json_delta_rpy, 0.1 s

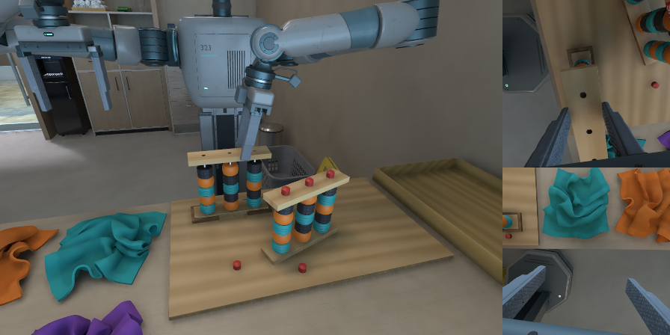R 434 -358 312, 0 0 -100, 0 -100 0, 128. L 482 36 200, 3 -21 -98, 99 13 0, 49. Base. Camera 1102 -14 495, -87 10 -48, 11 99 2

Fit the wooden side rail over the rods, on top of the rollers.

{"left": {"position": {"x": -1.0, "y": -0.2, "z": -4.8}, "grip": 0.31}}
